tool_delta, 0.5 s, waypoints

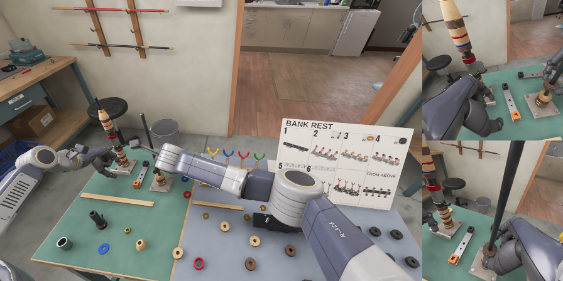R -197 547 466, -47 88 6, 13 0 99, 17, tips 15 24 124, 15 66 125, 7 45 66, -10 42 59, -22 41 53. L -350 556 457, 47 88 2, 4 0 -100, 26, tips 15 -18 124, 15 -75 125, 7 -43 74, -10 -40 66, -22 -39 59. Base. Head 8 42. Camera 660, 0 67 74, 100 0 0

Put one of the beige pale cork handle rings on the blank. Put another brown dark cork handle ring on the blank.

R482501533500500500485t500505499i501496499m500500500r500499501l501499501 L500500500500500500501t500500500i500500500m500500499r500500500l500500500 B500500500
